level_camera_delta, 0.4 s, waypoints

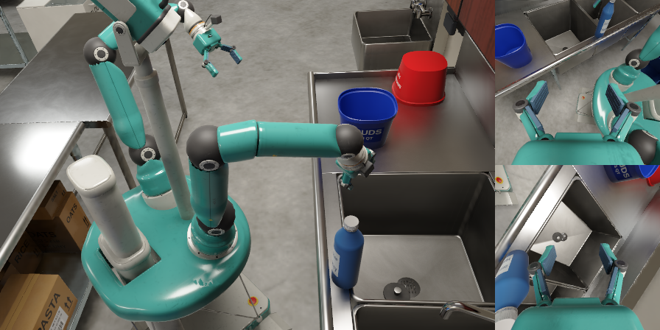R 219 763 759, 28 85 44, 70 -50 52, 75. L -121 640 1134, 56 62 -55, -66 -6 -75, 96. Camera 1902, -7 68 73, 100 10 0

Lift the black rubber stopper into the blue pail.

R534549508473451486496 L500500500
